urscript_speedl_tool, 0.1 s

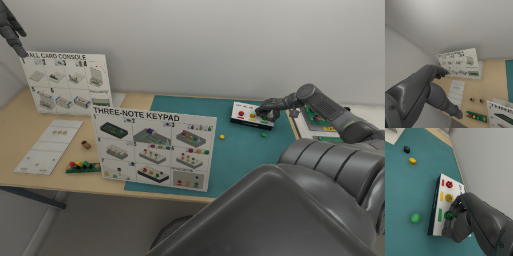R 354 607 520, 0 100 0, -81 0 58, 10, tips 17 29 106, 18 64 107, 6 44 70, -10 40 63, -21 39 56. L -401 175 387, 0 100 0, 57 0 -82, 96, tips 15 12 123, 21 -106 124, 4 -106 125, -13 -107 122, -28 -104 102. Base. Head -35 52. Camera 642, 0 80 61, 100 0 0

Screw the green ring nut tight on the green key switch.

speedl(in_tool([0.003, -0.006, -0.002, 0.02, 0.03, 1.38]), a=5) # right
rq_move(255) # right
set_thumb([0.000, 0.000, 0.000]) # right
set_index([0.000, 0.000, 0.000]) # right
set_middle([0.000, 0.000, 0.000]) # right
set_ring([0.000, 0.000, 0.000]) # right
set_little([-0.003, 0.001, -0.009]) # right
speedl(in_tool([-0.004, 0.004, -0.001, 0.00, 0.00, 0.00]), a=5) # left
rq_move(0) # left
set_thumb([0.000, 0.000, 0.000]) # left
set_index([0.000, 0.000, 0.000]) # left
set_middle([0.000, 0.000, 0.000]) # left
set_ring([0.000, 0.000, 0.000]) # left
set_little([0.000, 0.000, 0.000]) # left
set_base([0.000, 0.000, 0.00])
set_head([0.00, 0.00])
